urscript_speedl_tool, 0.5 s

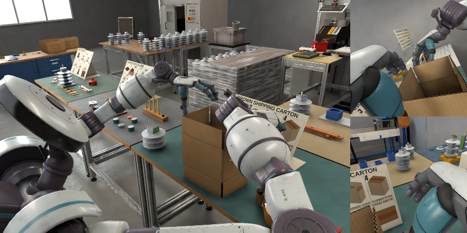R 300 501 948, 11 80 59, 99 -11 -3, 76, tips 21 10 153, 34 106 154, 9 106 154. L 83 465 1155, 37 83 -42, -74 53 41, 119, tips 22 24 146, 30 -140 147, 6 -141 148. Base. Camera 796, -2 41 91, 100 5 0

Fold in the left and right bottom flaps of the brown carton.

speedl(in_tool([0.023, 0.017, -0.018, -0.30, 0.07, -0.04]), a=5) # right
rq_move(92) # right
set_thumb([0.000, 0.000, 0.000]) # right
set_index([0.000, 0.000, 0.000]) # right
set_middle([0.000, 0.000, 0.000]) # right
speedl(in_tool([0.006, -0.054, 0.027, -0.05, -0.03, 0.51]), a=5) # left
rq_move(0) # left
set_thumb([0.000, 0.000, 0.000]) # left
set_index([0.000, 0.000, 0.000]) # left
set_middle([0.000, 0.000, 0.000]) # left
set_base([0.000, 0.000, 0.000])
